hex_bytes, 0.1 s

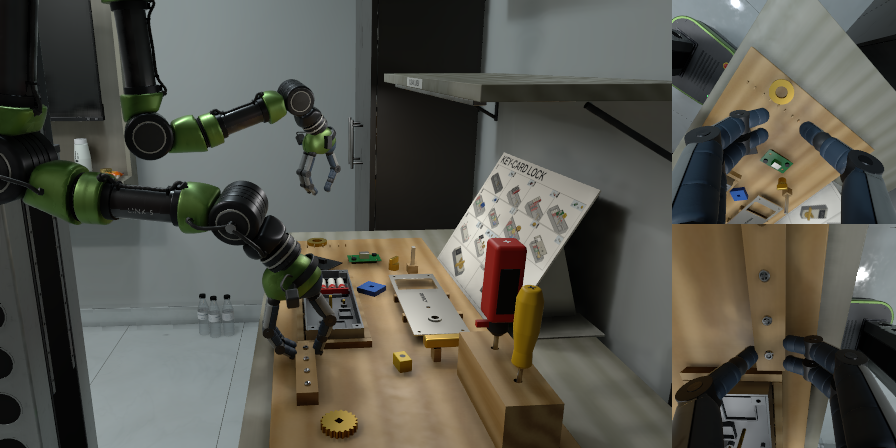R -64 426 806, 3 100 0, -99 3 -17, 23, tips 0 -34 146, 12 8 143, -12 6 142. L -43 299 1414, -1 100 0, 79 1 62, 31, tips 0 25 146, 12 -23 147, -12 -23 147. Base. Camera 465, 0 27 96, 100 0 0

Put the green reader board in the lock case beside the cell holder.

7FC8037FD800800800EF0800800800800800800800800800800800800800800800C0F800800800800800800800800800800800800
